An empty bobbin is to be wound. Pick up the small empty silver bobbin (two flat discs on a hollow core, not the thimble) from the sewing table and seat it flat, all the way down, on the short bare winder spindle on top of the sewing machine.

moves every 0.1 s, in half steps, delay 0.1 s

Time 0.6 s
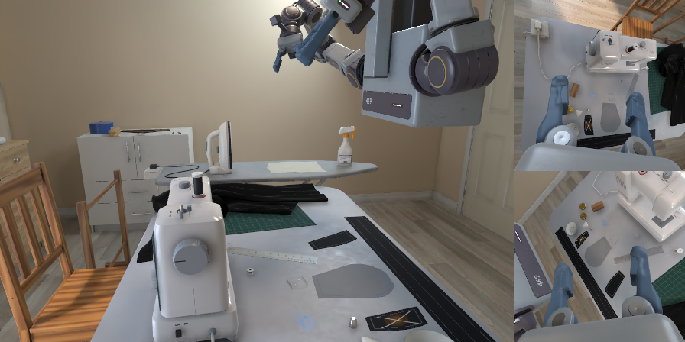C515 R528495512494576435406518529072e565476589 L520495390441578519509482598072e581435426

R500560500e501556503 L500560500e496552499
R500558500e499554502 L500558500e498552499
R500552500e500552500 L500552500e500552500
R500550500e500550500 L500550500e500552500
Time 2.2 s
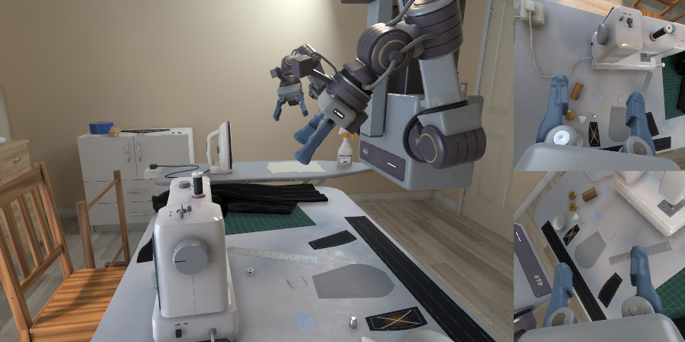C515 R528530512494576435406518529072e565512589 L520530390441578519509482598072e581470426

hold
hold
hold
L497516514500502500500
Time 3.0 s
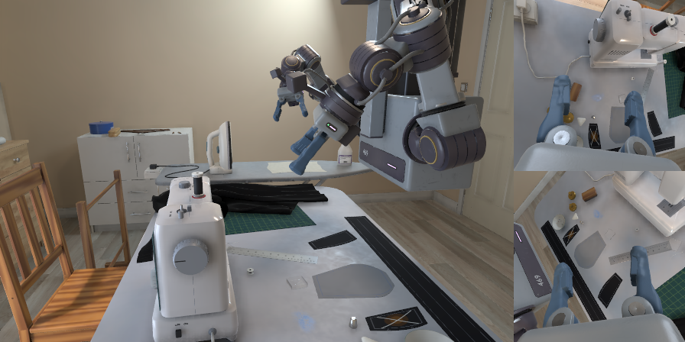C515 R528530512494576435406518529072e565512589 L519537396442579520513484598066e579471429

L480596586496518501497e474516525
L481602591494518500500e482510509
L481602591494518500500e485506495
L482602593494518500500e475508487
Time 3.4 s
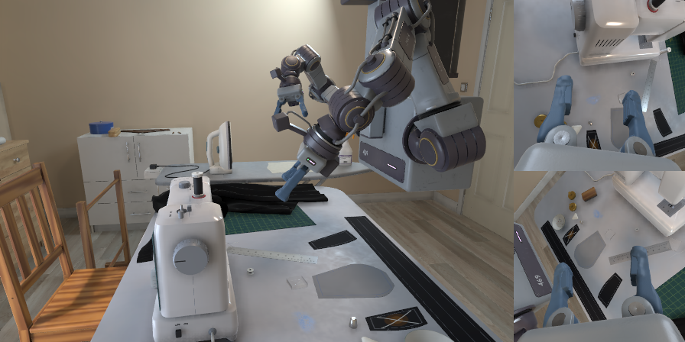C515 R528530512494576435406518529072e565512589 L515554411444579524523487596063e574474434

L480600593494520500496e463514479
L480600593494520500500e451522476
L480600595494520500497e441530475
L480600595495518502500e431540478
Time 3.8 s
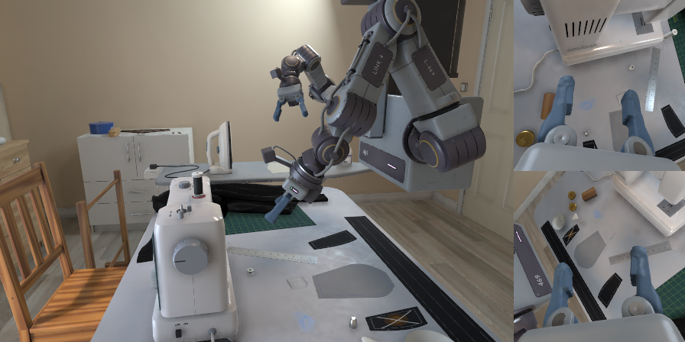C515 R528530512494576435406518529072e565512589 L512572428447581527534491594057e567477431

L478598594495518502497e424552480
L478600594495518502500e421564483
L478600594496518501500e422574486
L478600594496518501500e424586488
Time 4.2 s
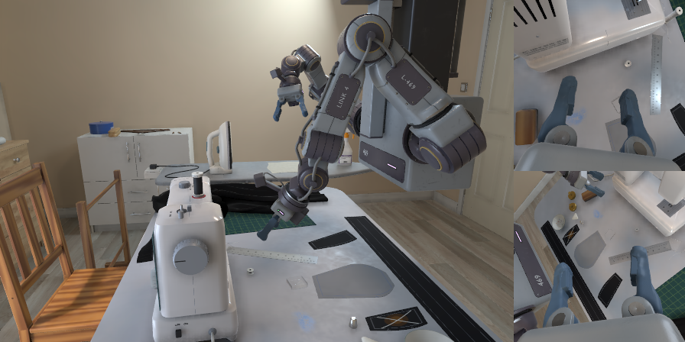C515 R528530512494576435406518529072e565512589 L508590444450581530545494589053e554485428

L478598594496518501496e427596489
L478598594495518502500e433606491
L480600595495518502497e442616497
L479598590494518500500e451622500
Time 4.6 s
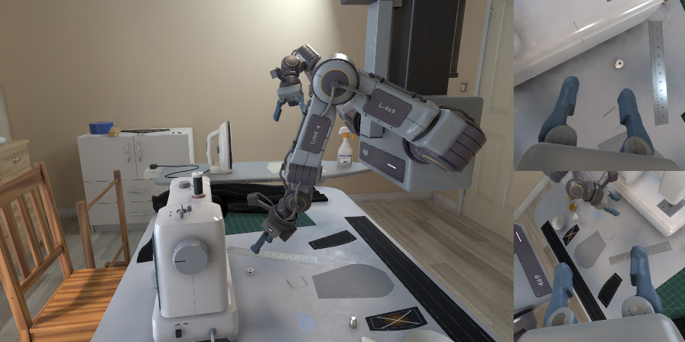C515 R528530512494576435406518529072e565512589 L504608461454582533555497583048e541502426

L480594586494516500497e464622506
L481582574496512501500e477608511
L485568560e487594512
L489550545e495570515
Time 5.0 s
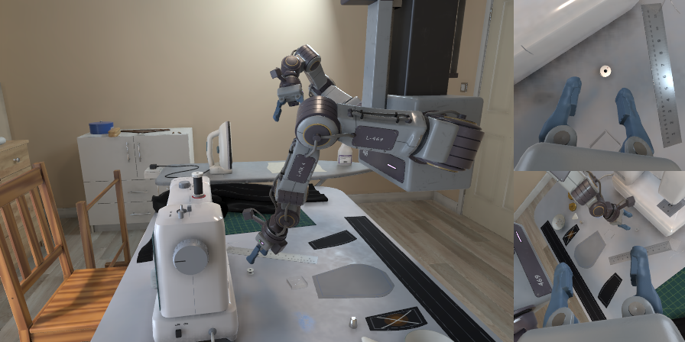C515 R528530512494576435406518529072e565512589 L501624476457583535563500578044e534523427

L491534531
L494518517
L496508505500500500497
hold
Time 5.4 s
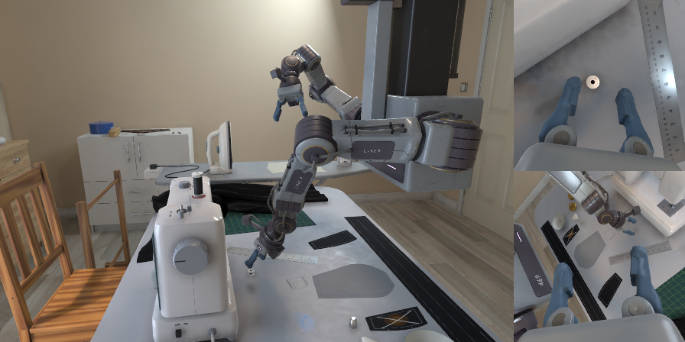C515 R528530512494576435406518529072e565512589 L500630481457583535563500578044e533533430

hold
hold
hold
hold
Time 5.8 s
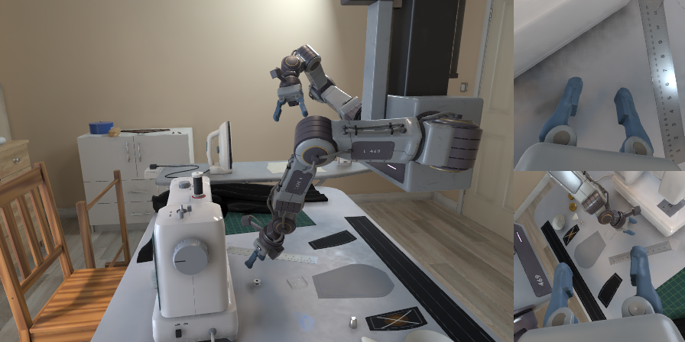C515 R528530512494576435406518529072e565512589 L500630481457583535563500578041e533533430

hold
L506500483
L515500463
L528498438
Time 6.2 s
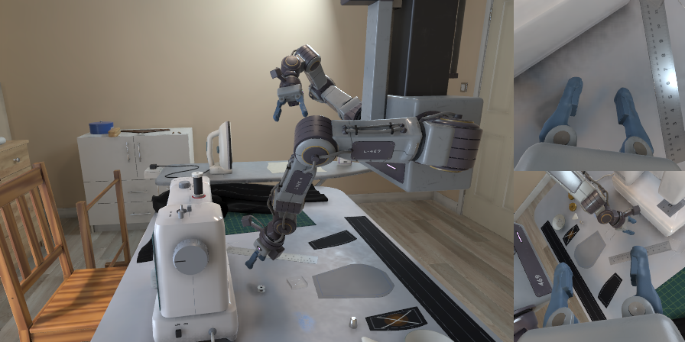C515 R528530512494576435406518529072e565512589 L500630479457583535563500578041e533533429

L536498421
L543500409
L544500403
L541500413e505484443
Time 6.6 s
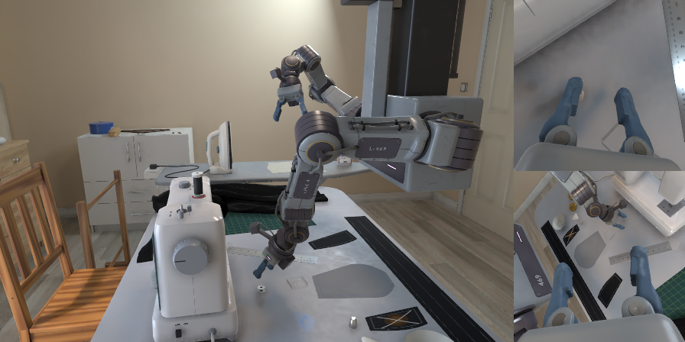C515 R528530512494576435406518529072e565512589 L507630465457583535563500578041e533530420

L535500425
L525500447
L517502464
L509502480
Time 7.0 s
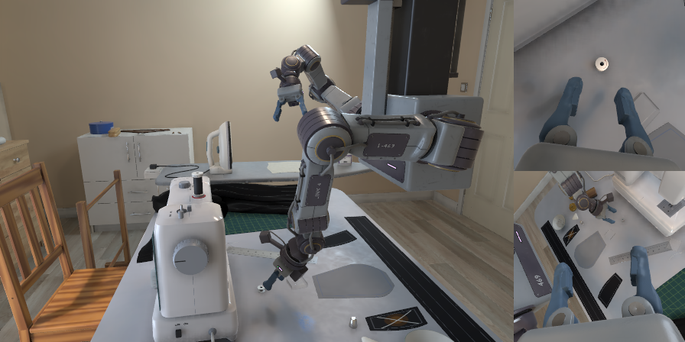C515 R528530512494576435406518529072e565512589 L512630453457583535563500578041e534527410

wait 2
L500500500
hold
L499500502499500502492
L490504509
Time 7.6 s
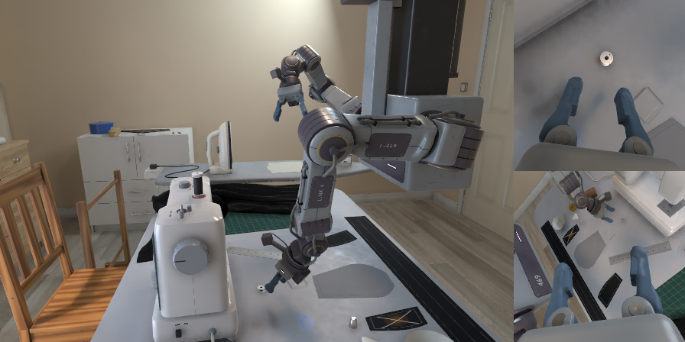C515 R528530512494576435406518529072e565512589 L513630451457583535563500578041e534527408

L481508519
L470514530
L463518538
L466522537
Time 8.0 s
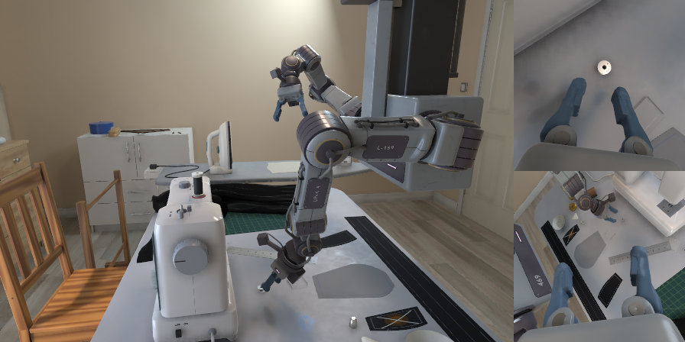C515 R528530512494576435406518529072e565512589 L510632455457583535563500578033e534529411

L470526530
L480526521
L487526512
L494520506
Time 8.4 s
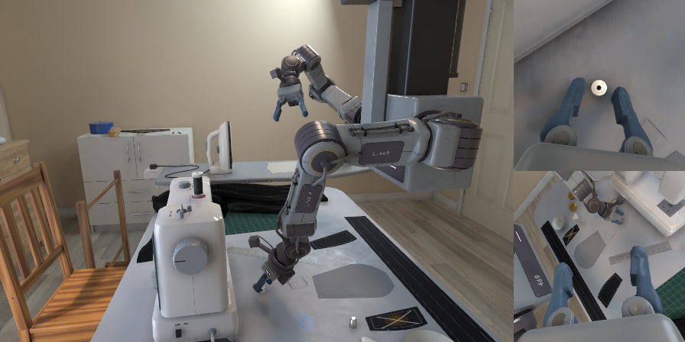C515 R528530512494576435406518529072e565512589 L505636460457583535563500578033e533534416

L497512503
L497506501
hold
hold
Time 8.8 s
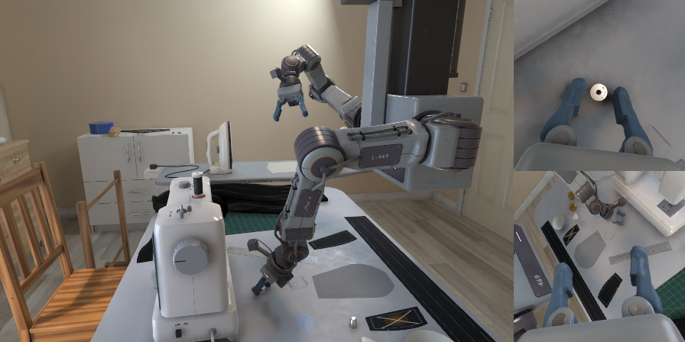C515 R528530512494576435406518529072e565512589 L504639460457583535563501578033e533537417

L500500500500502500467
hold
hold
hold
hold
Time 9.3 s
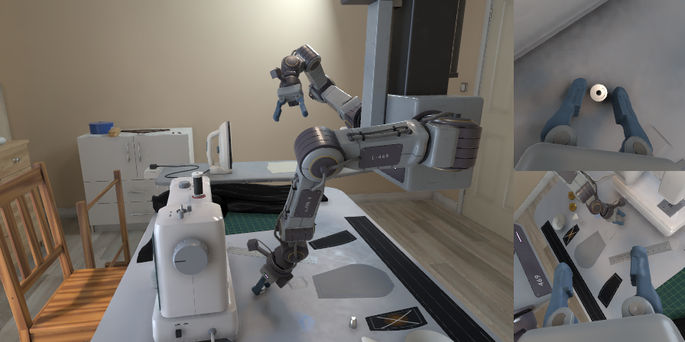C515 R528530512494576435406518529072e565512589 L504639460457583535564501577027e533537417

hold
hold
hold
hold
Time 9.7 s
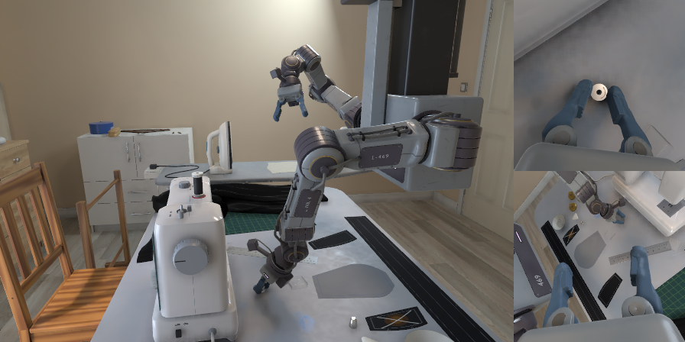C515 R528530512494576435406518529072e565512589 L504639460457583535564501577018e533537417

hold
L504484499
L508464501
L511436498500498500500
L513416494e507418487
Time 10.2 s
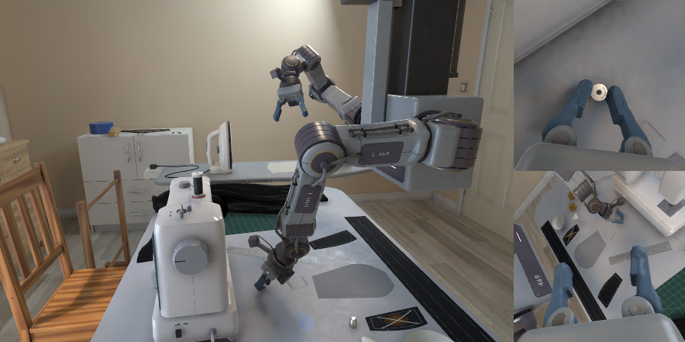C515 R528530512494576435406518529072e565512589 L505635460457583535564501577018e533534416

L514394486500494500500
L512380479500492500500
L509374469501490498500
L506376460501488498500
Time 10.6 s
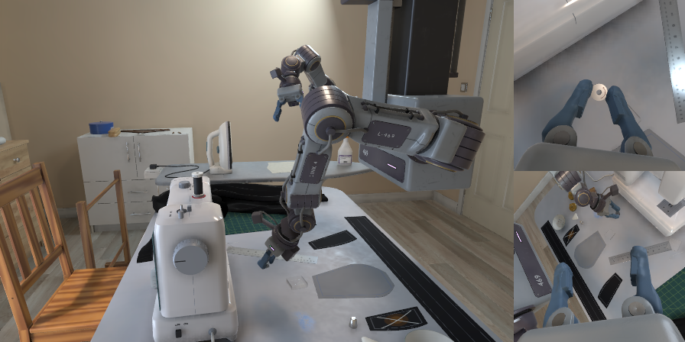C515 R528530512494576435406518529072e565512589 L507616458455583534561501579018e535518412

L503378450501488498500
L500380441500488500500
L495384435500488500500
L493386430500488500500
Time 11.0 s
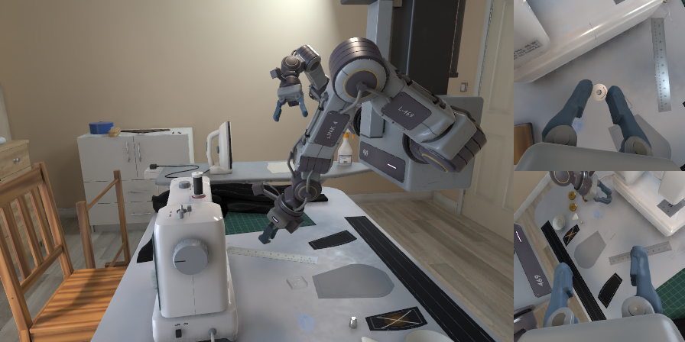C515 R528530512494576435406518529072e565512589 L508594449453583531555500583018e545499404

L487388428500488500500
L479390427499488497500e595442459
L464396426499488497500
L447402428500486500500
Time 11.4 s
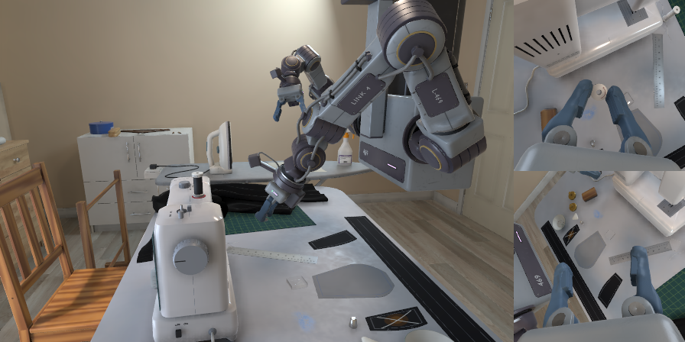C515 R528530512494576435406518529072e565512589 L505574436452583527549500587018e562486394

L424416433500486500500
L405434439500488500500
L393454450500488500500
L391472460500488500500
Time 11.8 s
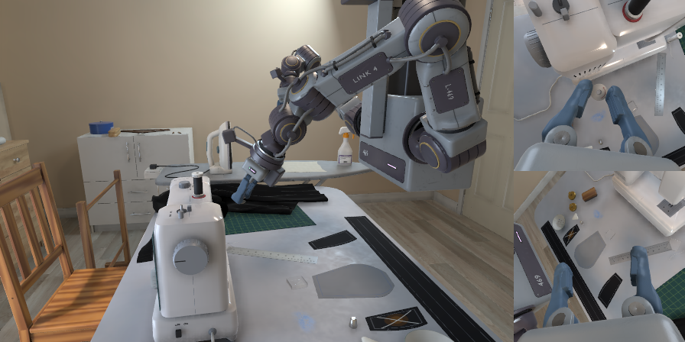C515 R528530512494576435406518529072e565512589 L491561425450583524543499590018e568483391

L402486472499490502500
L416496481499492502500
L438500489
L458500492499496502500
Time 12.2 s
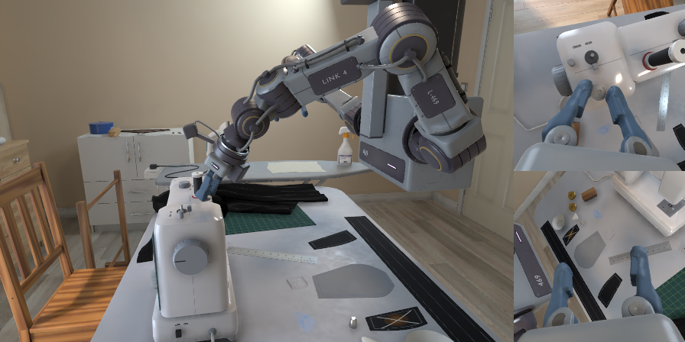C515 R528530512494576435406518529072e565512589 L475558420449584521537499593018e559487395

L478500496
hold
L498502499
hold
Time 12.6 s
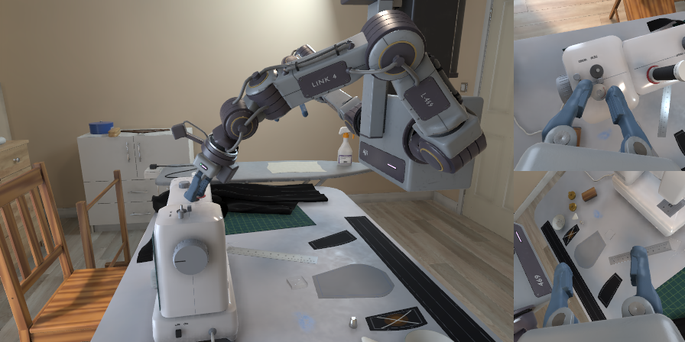C515 R528530512494576435406518529072e565512589 L471558419448583520536500593018e556490397

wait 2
L496500501
L490502503
L488502504
L488502504
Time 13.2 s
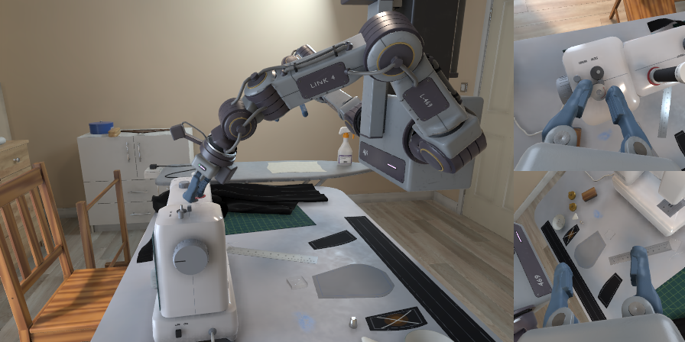C515 R528530512494576435406518529072e565512589 L470558419448583520536500593018e555490397

L487502502
L487504502
L487502502
L488502504
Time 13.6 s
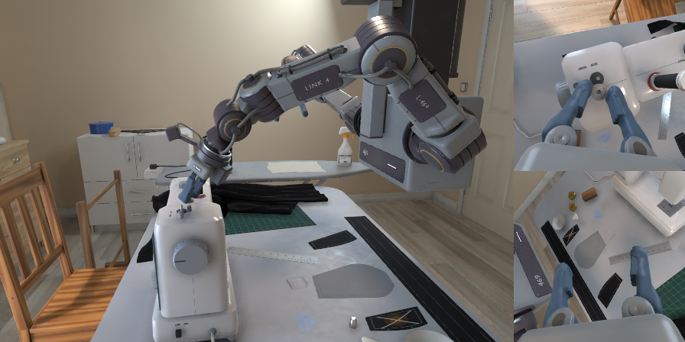C515 R528530512494576435406518529072e565512589 L468559419448583520536500593018e553491398

L488502504
L488504504
L489502502
L489502502
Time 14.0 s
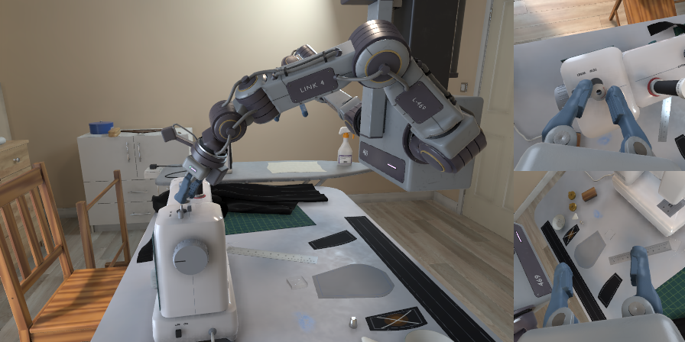C515 R528530512494576435406518529072e565512589 L465559420448583520536500593018e552493399

L491506501
L491510501
L496512501
L498512499
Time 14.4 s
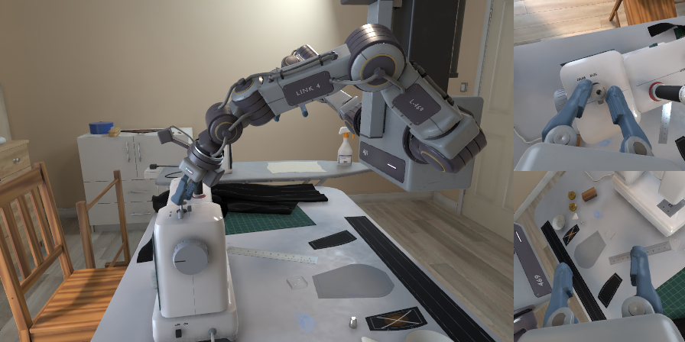C515 R528530512494576435406518529072e565512589 L464560420448583520536500593018e550494400

L500512500
L500514500
L500514500
L500514500
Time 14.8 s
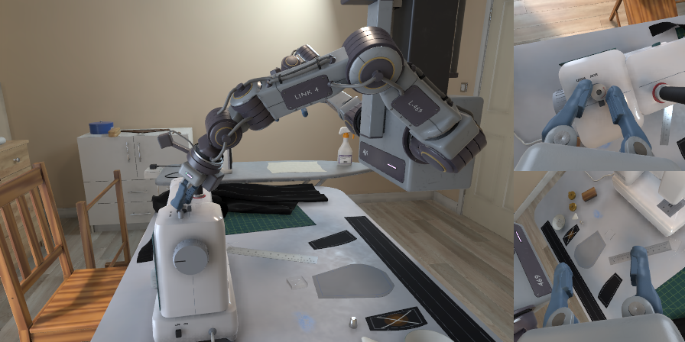C515 R528530512494576435406518529072e565512589 L464563420448583520536500593018e549495400

L500512500
L500512500
L500500500
hold
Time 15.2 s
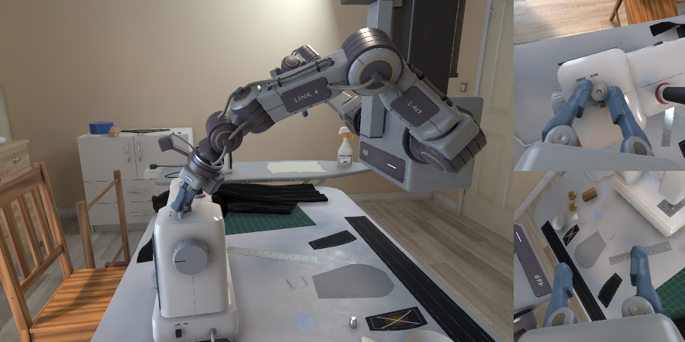C515 R528530512494576435406518529072e565512589 L463564420448583520536500593018e549495400

hold
hold
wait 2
L500500500500500500510
hold
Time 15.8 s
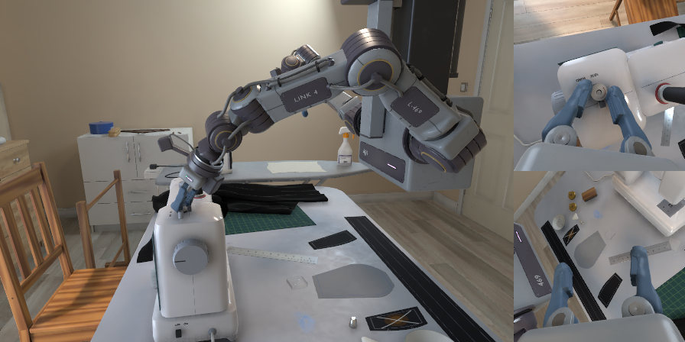C515 R528530512494576435406518529072e565512589 L463564420448583520536500593018e549496400

hold
hold
hold
L500494500
L502486501500500500540
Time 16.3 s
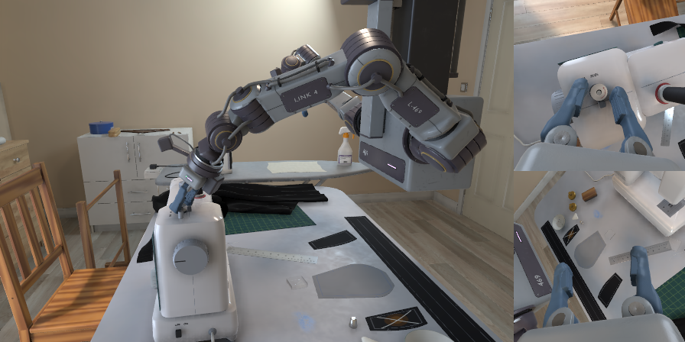C515 R528530512494576435406518529072e565512589 L463564420448583520536500593028e549496400

L503472499500500500540
L505460498500500500540
L515448493500500500539
L532442488
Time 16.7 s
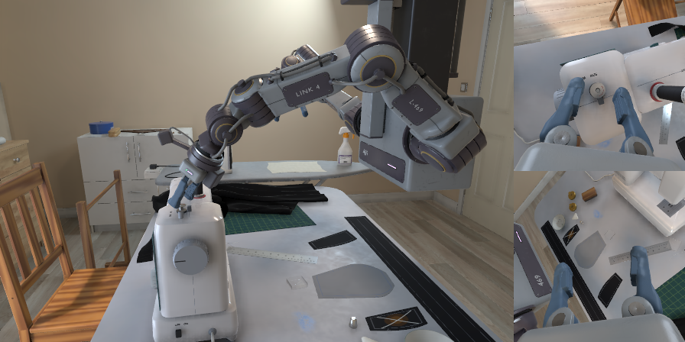C515 R528530512494576435406518529072e565512589 L464560420448583520536500593041e550494400

L550436479
L564434476
L564438476
L559448478
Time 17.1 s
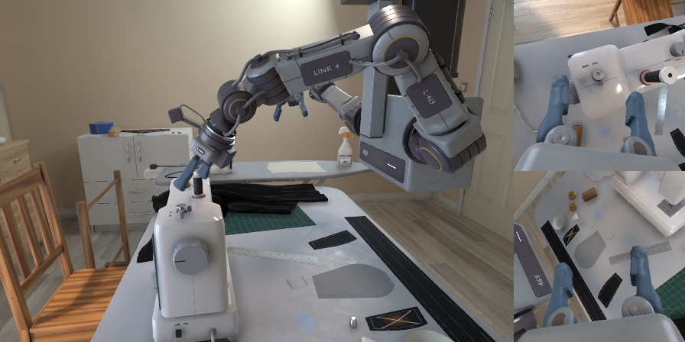C515 R528530512494576435406518529072e565512589 L471549417448583520536500593072e559487397

L544462484
L532474488
L517486493
hold
